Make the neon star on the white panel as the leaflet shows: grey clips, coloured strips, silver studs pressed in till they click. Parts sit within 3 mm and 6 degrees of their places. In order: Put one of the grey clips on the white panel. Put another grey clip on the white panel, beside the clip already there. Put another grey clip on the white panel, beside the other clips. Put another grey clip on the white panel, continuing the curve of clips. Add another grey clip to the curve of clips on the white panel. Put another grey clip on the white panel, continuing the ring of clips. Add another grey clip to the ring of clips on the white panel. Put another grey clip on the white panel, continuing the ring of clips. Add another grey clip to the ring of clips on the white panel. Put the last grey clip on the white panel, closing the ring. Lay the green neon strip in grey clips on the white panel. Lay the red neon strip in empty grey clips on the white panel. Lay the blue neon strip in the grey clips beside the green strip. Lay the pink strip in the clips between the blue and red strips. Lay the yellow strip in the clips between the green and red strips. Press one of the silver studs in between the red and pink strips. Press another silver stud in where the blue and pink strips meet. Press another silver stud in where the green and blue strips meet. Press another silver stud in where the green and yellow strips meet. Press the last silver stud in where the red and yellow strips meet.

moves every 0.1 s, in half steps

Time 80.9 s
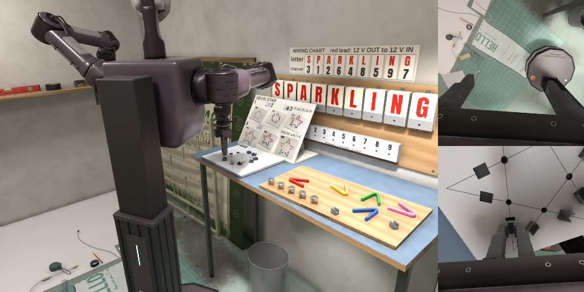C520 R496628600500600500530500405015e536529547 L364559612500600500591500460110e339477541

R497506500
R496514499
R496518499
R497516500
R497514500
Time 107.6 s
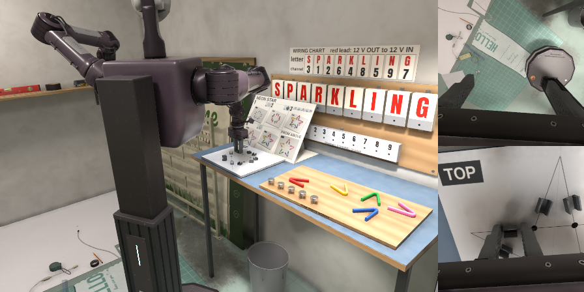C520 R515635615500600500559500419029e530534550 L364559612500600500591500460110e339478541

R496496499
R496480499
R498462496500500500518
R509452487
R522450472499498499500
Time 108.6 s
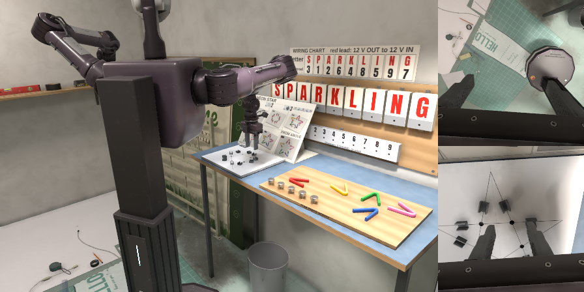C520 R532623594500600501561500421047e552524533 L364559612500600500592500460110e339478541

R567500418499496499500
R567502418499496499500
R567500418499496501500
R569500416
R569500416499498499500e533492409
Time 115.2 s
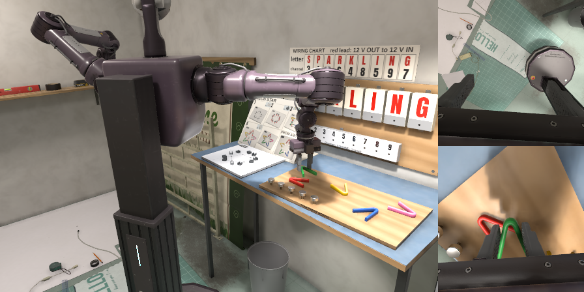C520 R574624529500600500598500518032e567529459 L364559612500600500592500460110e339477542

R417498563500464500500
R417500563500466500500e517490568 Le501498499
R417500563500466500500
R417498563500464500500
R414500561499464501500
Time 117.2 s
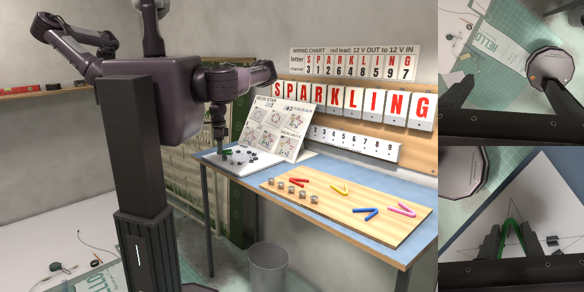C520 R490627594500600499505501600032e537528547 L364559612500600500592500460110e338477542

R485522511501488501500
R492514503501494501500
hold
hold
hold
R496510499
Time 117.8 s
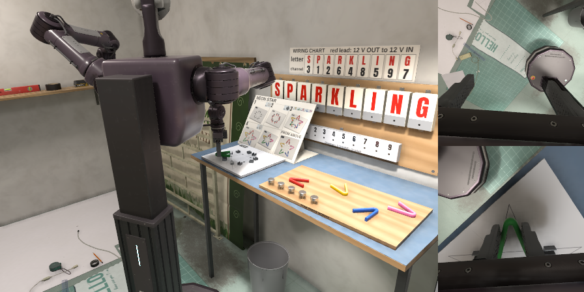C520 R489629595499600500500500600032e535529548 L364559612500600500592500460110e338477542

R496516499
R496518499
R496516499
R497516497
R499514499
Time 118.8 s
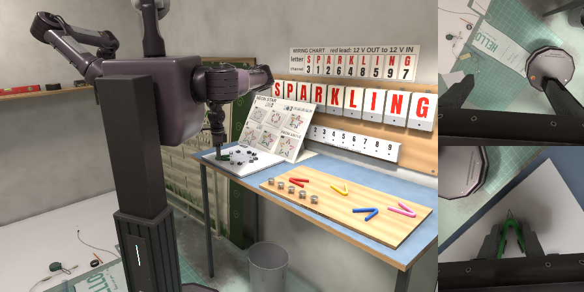C520 R489634595499600500500500600032e533532548 L364559612500600500592500460110e338477542

hold
hold
hold
R499502499500500500511
hold
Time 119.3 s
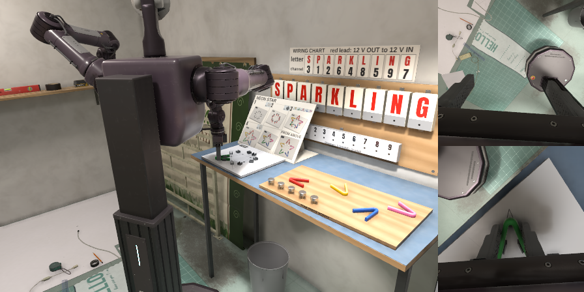C520 R489634595499600500500500600032e533532548 L364559612500600500591500460110e338477542

hold
hold
R497500500
hold
R497494500
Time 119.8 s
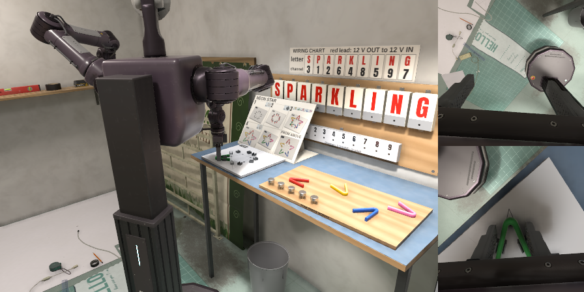C520 R489634595499600500500500600043e533532548 L364559612500600500592500460110e338477542

R499478499
R502462494501502499505
R513452482500508497500
R528456469499512499500
R545472455500516500500
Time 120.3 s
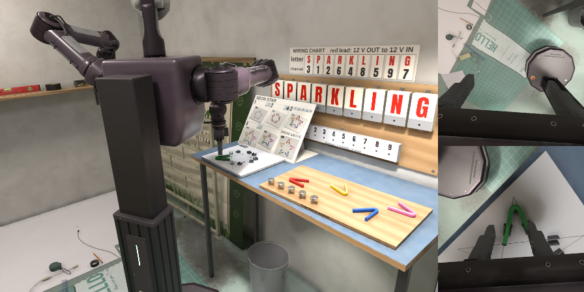C520 R492624591500600500506500600048e539527545 L364559612500600500592500460110e338477542

R559490443500516500500
R565498435500516500500
R567500434500516500500
R567502434499516499500
R567502434497516500500
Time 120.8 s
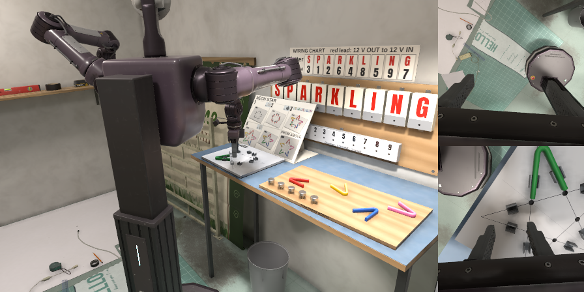C520 R511623574500600500521500598048e557525527 L364559612500600500591500460110e338477542

R567500434500516500500
R568500432500516500500
R568500432499516499500
R567500434499516499500e532498397
R567500434500516500500e523496395
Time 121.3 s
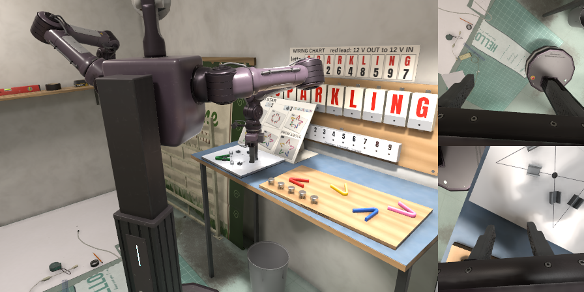C520 R531623556500600500536500593048e568525502 L364559612500600500592500460110e339477542

R567500434500514500500
R567502434499514499500
R568502432499516499500
R568500432500516500500
R565500435500516500500
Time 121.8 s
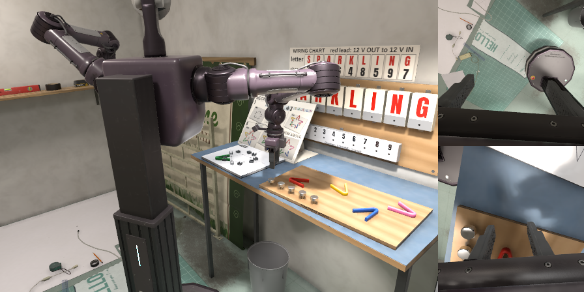C520 R550623537499600500549500587048e570527473 L364559612500600500592500460110e338477542

R563500438499516499500
R556502446499516499500
R541508459500516500500
R525514472500514500500
R513518485500510497500
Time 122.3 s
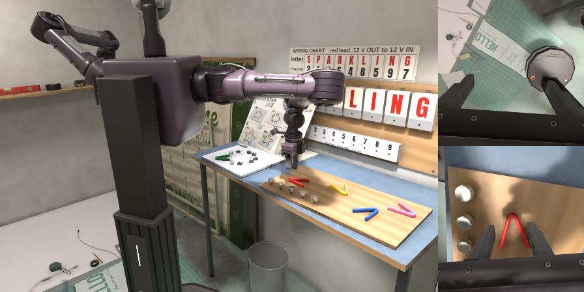C520 R563624525499600500561501579048e566529457 L364559612500600500592500460110e338477542

R505516494500506497500
hold
hold
hold
hold
R496512502
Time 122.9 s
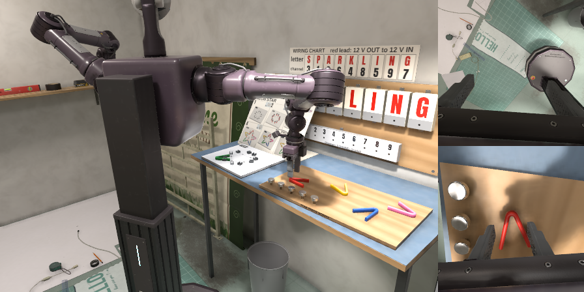C520 R565627524500600500564500577048e566529457 L364559612500600500592500460110e338477542

R497524503
R499528501500498500500
R499526501
R499522501
R497516500
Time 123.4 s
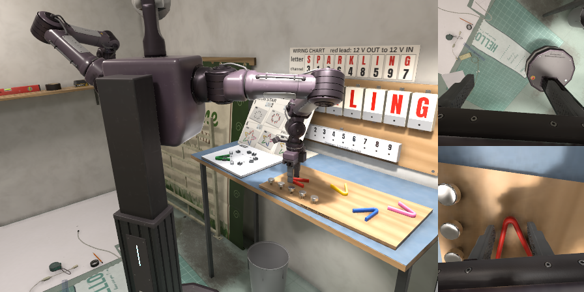C520 R565633524500600500563500578048e567530460 L364559612500600500592500460110e338477542

hold
hold
R497500500500500500479
hold
hold
hold
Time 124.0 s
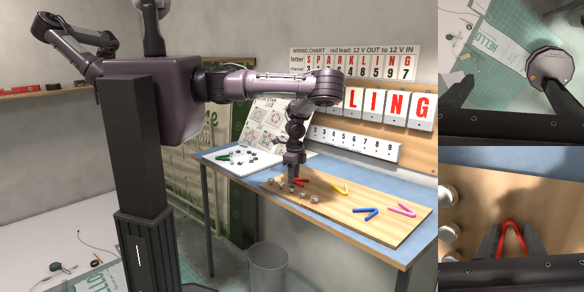C520 R565634524500600500563500578034e567530461 L364559612500600500592500460110e338477542

hold
hold
hold
hold
R496480499500500500492
R496460502500502500500
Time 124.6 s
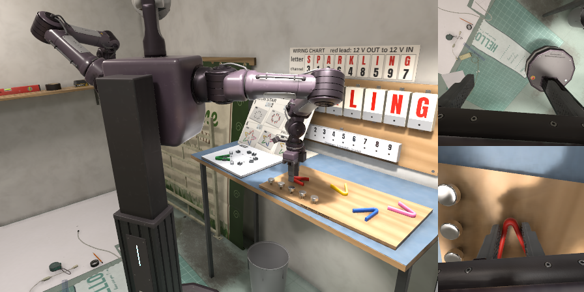C520 R565631525500600500563500577032e567530460 L364559612500600500592500460110e338477542

R491452516500512500500
R486456533500522500500
R479472557500536500504
R472492574499548499500e519486578 Le503498500
R468500584499552499500e517484592
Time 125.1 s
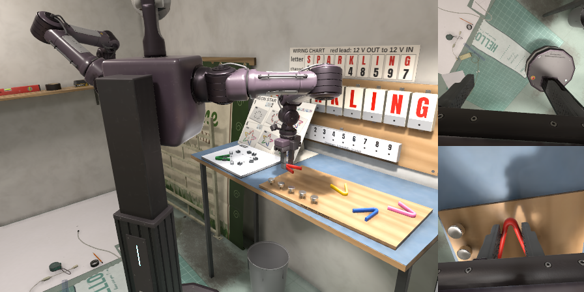C520 R560624539500600499584500554031e569527470 L364559612500600500592500460110e338477542

R470500588501552499500e510490591
R469500587501552501500e501496589
R468500584501552501500e495498587
R469500587501554499500
R469500587501554499500
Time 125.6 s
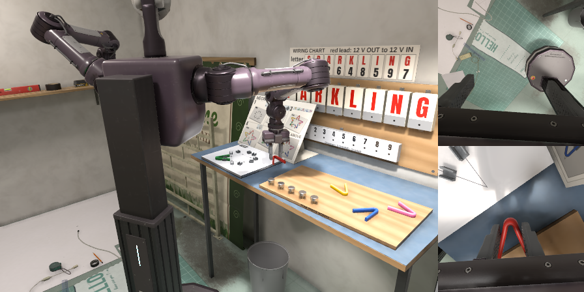C520 R552624563500600500600500506032e569526497 L364559612500600500592500460110e338477542

R469500587500552500500
R469498587500552500500
R469498587501552499500
R470500585501552499500
R468500584501552499500
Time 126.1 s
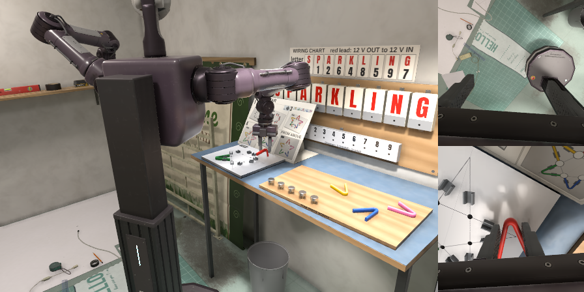C520 R544624587500600499590500457032e561529520 L364559612500600500592500460110e338477542

R468500584501552499500e455504575
R470500585501552499500e445494574
R472500580501550499500
R477512562501542499500
R484524542500530500500
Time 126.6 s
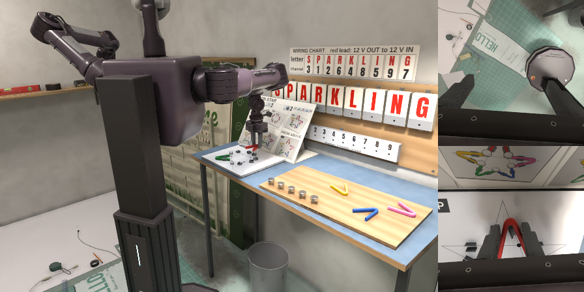C520 R538625607500600499565499424032e546531539 L364559612500600500592500460110e338477542

R490524523501516501500
R495518509503508500500
R499510501
hold
R496500499
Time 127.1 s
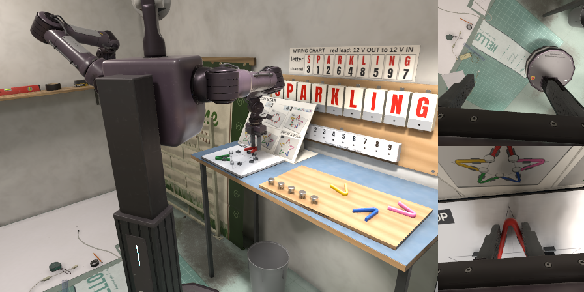C520 R537629610500600500558500419032e542534542 L364559612500600500592500460110e338477542

hold
hold
hold
R497508497
R497514497500498500500
R499516499
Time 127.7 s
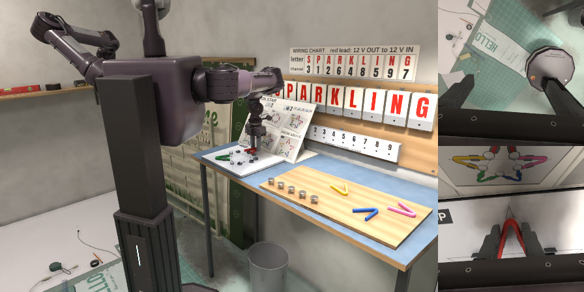C520 R537631610500600500559500419032e542535542 L364559612500600500592500460110e338477542

R497516500
R497514500
R497512497
R497508497
R497504497499500499500
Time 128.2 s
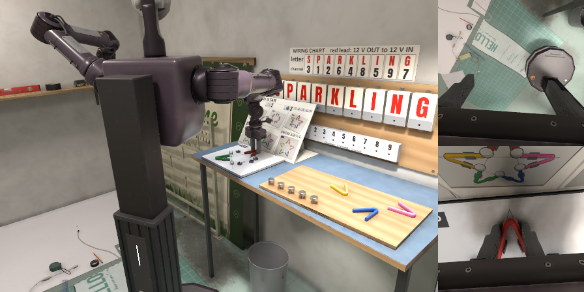C520 R537634610500600500559501419032e541536543 L364559612500600500592500460110e338477542

hold
hold
R499502499500500500510
hold
hold
hold
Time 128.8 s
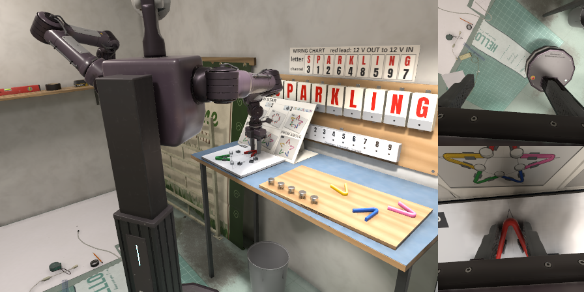C520 R537634610500600500559500419042e541536543 L364559612500600500592500460110e338477542

hold
hold
R497496497
R497480497
R500462497500500500505
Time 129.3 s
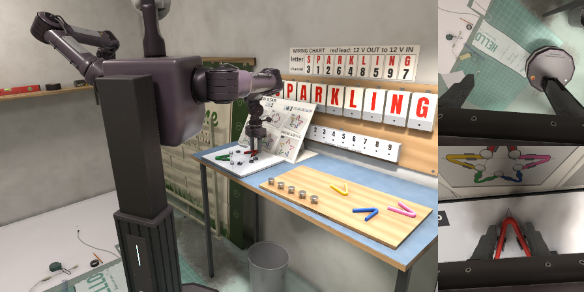C520 R537632610500600500559500419042e542536542 L364559612500600500592500460110e338477542

R505450486500502500500
R514450467500504500500e543462466
R525468445500504500500e555462450
R532488427500504500500e563478435
R540498415500506500500
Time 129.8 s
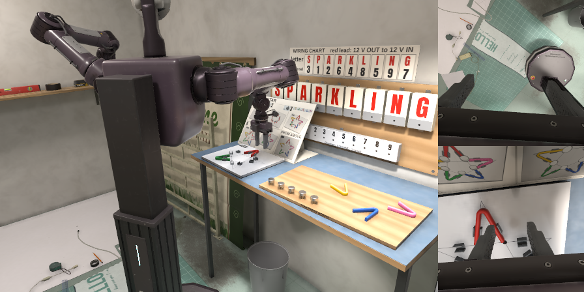C520 R544623597500600500556500417047e553527532 L364559612500600500591500460110e338477542

R544500408
R544500405497504500500
R544500405497506500500
R545500407500506500500
R545500407500504500500
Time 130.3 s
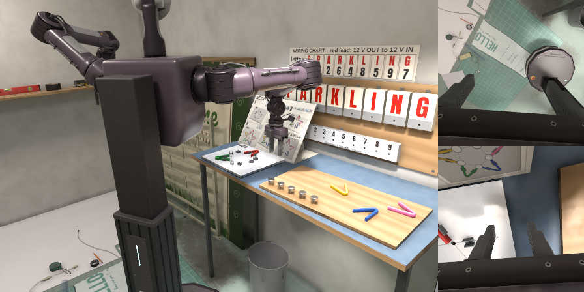C520 R557623571500600500552500414047e567526507 L364559612500600500592500460110e338477542

R544500405500504500500
R544500405500504500500
R545500407499504499500
R545500407499506499500
R542500407499506501500
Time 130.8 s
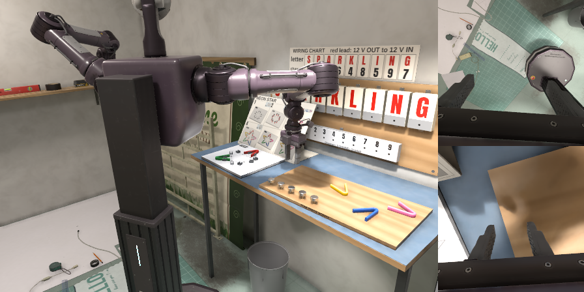C520 R570623545500600500548500412047e570527480 L364559612500600500592500460110e338477542

R544500405500504500500
R545500407500504500500
R545500407500506500500
R545500407499506499500
R544500405499504499500
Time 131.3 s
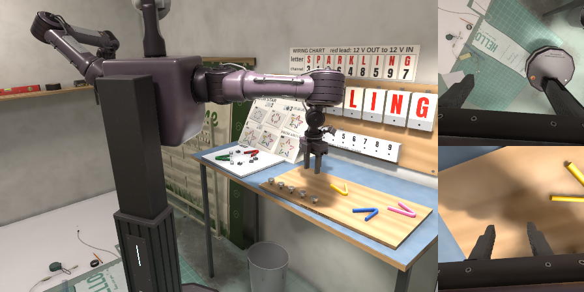C520 R582623522500600500544500410047e565529455 L364559612500600500592500460110e338477542

R545500407500504500500
R545500407500506500500e467512444
R544500405
R542500407500504500500e473492458
R544500405499506499500e481482470
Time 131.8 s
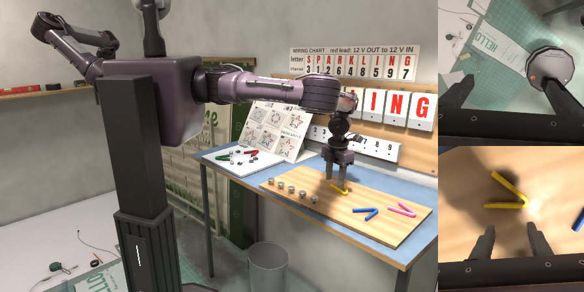C520 R596623495499600500540500408047e555530438 L364559612500600500592500460110e339477542

R545498407499506499500
R544498408500504500500e486480482
R544500408500504500500e492482491
R541500414499506499500e497492497
R535500424499506499500
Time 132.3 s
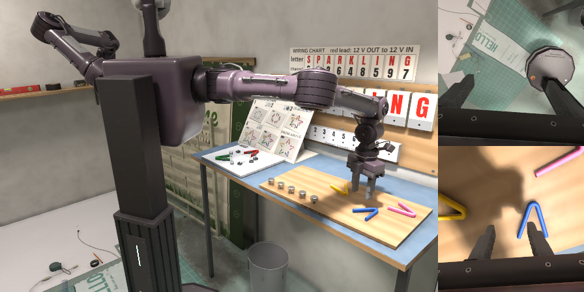C520 R610623468500600499535500406047e551526433 L364559612500600500592500460110e338477542

R528506442501504499500
R517512459501504499500
R507516477499506499500
R501516490
R497510497500502500500
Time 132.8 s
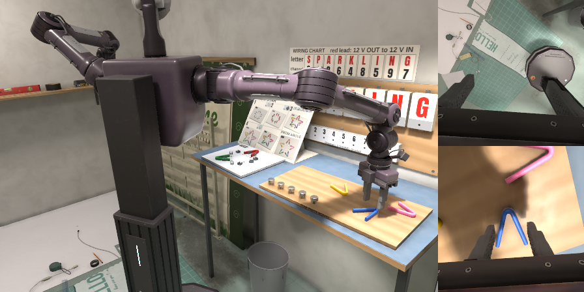C520 R614626460500600500532500405047e551526433 L364559612500600500592500460110e339477542

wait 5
R494498500
hold
hold
hold
R500510503
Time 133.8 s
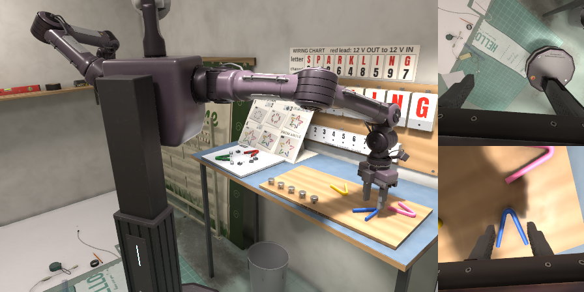C520 R614626460500600500531500405047e551526433 L364559612500600500592500460110e339477542

R503518505
R503520505
R502520504
R499518501
R497518500
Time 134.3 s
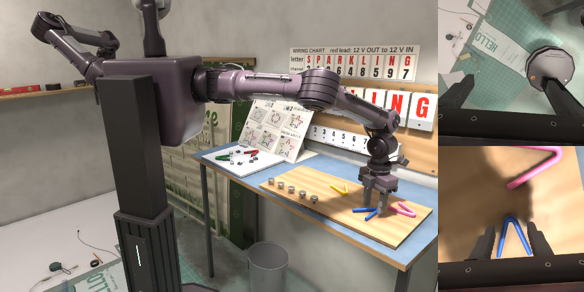C520 R615632462500600500531500405047e554527436 L364559612500600500592500460110e339477542

R496516499
R496510499
R496504499
hold
hold
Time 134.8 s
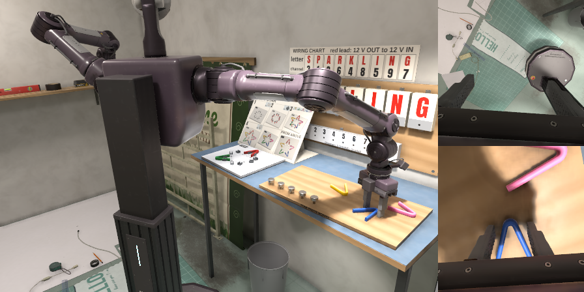C520 R615634461500600500531500405047e554527437 L364559612500600500592500460110e339477542

R494500500500498500479
hold
hold
R497498500
hold
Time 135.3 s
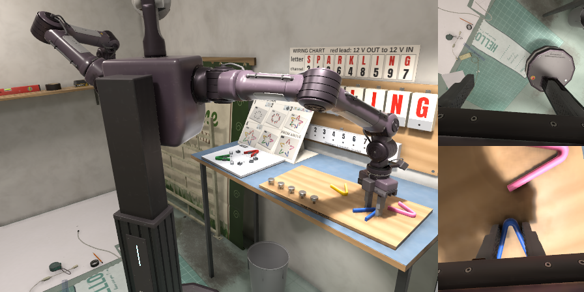C520 R615634462500600500532500405033e554527437 L364559612500600500592500460110e339477542

hold
R496500499
hold
R496500499500502500493
hold
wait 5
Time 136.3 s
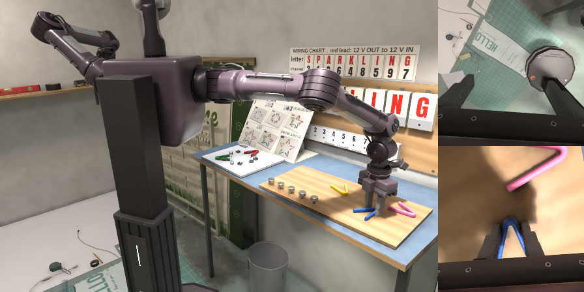C520 R615635461500600500531500405031e554527437 L364559612500600500592500460110e339477542

R496480499
R493460502e495504493
R482450511500510500500
R469452526500522500500
R453470541500532500500
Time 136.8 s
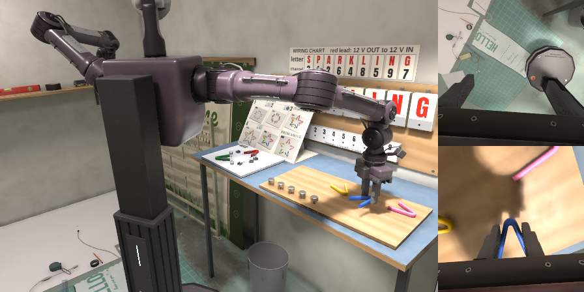C520 R611624466501600500520500402031e551527433 L364559612500600500592500460110e338477542

R443490556500538500500e497494497 Le501498496
R433500566500540500500
R426502571501540501500
R424500571501540501500
R424500571500540500500
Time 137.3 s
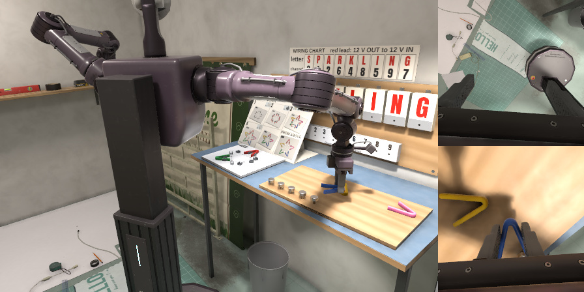C520 R595624482500600500486500401031e549526431 L364559612500600500592500460110e339477542

R425500573500540500500e517510517
R425500573501540501500e521512521
R425500573501540501500e525512530
R425500570500540500500e529506534
R426500571500542500500e532506542
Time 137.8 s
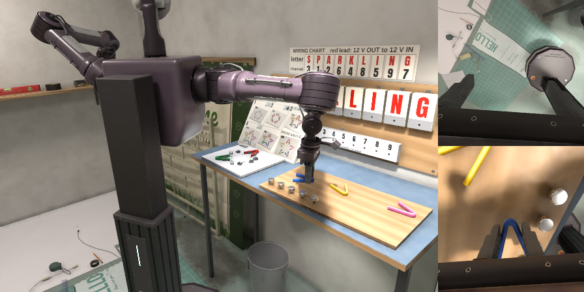C520 R572624504501600500447500415031e554529437 L364559612500600500592500460110e339477542

R426500571501542501500
R425500573501540501500
R424500571500540500500
R425500573500540500500
R425500573501540501500
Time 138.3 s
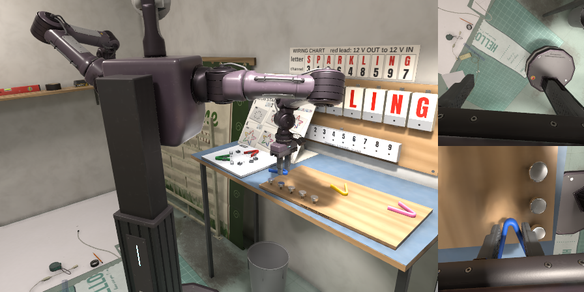C520 R553624524501600500419500441031e565529456 L364559612500600500592500460110e338477542

R425500573501542501500
R425498573500542500500e523496601
R425500570500540500500e515492607
R426500571500540500500e505500603
R426500571500540500500e496508601
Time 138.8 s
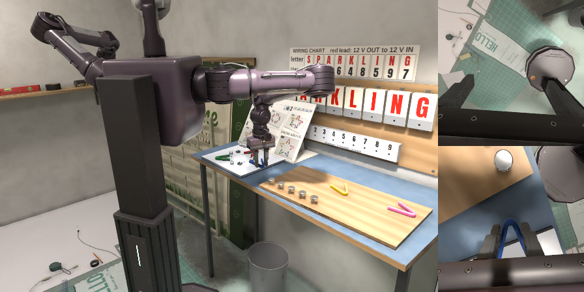C520 R533624545501600500403500476031e571529487 L364559612500600500592500460110e338477542

R424500571501542501500e488506599
R425500573501542501500e479506596
R426498571500540500500e473502594
R430500567500540500500e470498583
R437502559500538500500e469502569
